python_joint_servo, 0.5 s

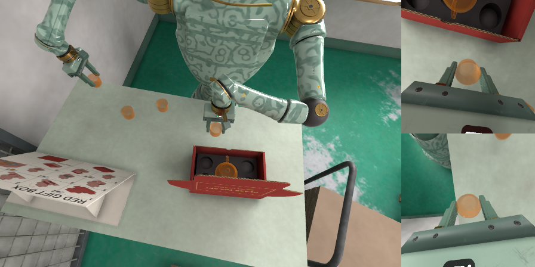R joints 86 105 -97 104 133 -89 -79, 282 -520 84, -4 31 -95, 99 15 0, 50. L joints 75 22 -84 119 103 -124 145, 393 46 78, 19 2 -98, 14 -99 1, 51. Torso joints 308. Base. Camera 754 41 771, -43 -7 -90, -22 97 4
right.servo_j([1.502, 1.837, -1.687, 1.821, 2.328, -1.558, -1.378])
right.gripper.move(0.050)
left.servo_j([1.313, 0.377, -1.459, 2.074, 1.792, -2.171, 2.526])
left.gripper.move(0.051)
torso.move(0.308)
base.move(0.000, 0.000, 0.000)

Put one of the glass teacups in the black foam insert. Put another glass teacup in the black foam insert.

right.servo_j([1.575, 1.839, -1.737, 1.820, 2.331, -1.594, -1.356])
right.gripper.move(0.040)
left.servo_j([1.369, 0.424, -1.417, 2.071, 1.875, -2.181, 2.481])
left.gripper.move(0.041)
torso.move(0.309)
